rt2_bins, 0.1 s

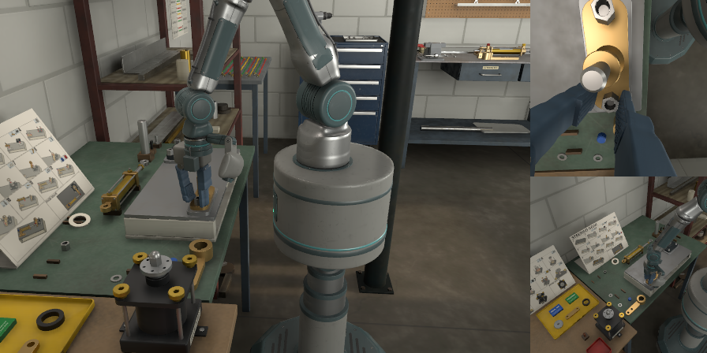R 335 219 922, -1 -1 -100, -95 30 0, 28. Base. Camera 68 1198 1441, 10 -91 -41, -99 -11 0

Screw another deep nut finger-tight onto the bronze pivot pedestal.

0 128 128 128 127 129 133 176 128 128 128
